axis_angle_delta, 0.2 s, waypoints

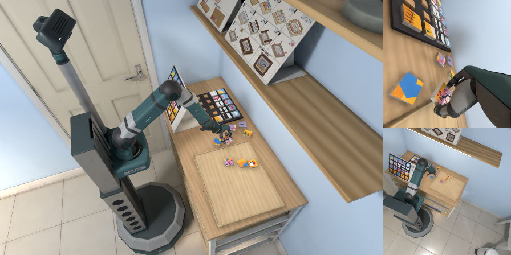R 642 -8 62, 18 -36 -92, 88 47 -1, 30, tips 15 15 125, 15 76 125, 6 44 66. Base. Camera 178 -784 1227, 19 62 -76, 93 -35 -6

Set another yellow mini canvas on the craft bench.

position: 2.3 4.6 -1.7; rotation: -0.03 -0.12 0.99 4.3; gripper: 1.5; thumb: 0.1 0.5 -0.1; index: 0.0 -0.5 -0.1; middle: 0.0 0.0 0.0
base: 0.0 0.0 0.0
